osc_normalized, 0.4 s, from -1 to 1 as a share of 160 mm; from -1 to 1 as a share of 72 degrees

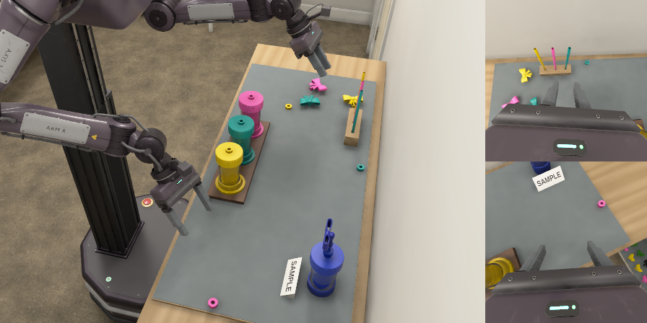R 333 -310 895, 53 -22 -82, -38 -93 1, 83. L 560 178 1036, 60 -12 -79, -16 -99 2, 30. Base. Camera 614 -995 1823, -17 69 -71, 97 24 1

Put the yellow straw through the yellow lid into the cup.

[-0.001, 0.002, 0.001, 0.000, 0.000, 0.000, -0.51, 0.394, 0.355, -0.041, 0.020, 0.076, 0.029, 0.49, 0.000, 0.000, 0.000]
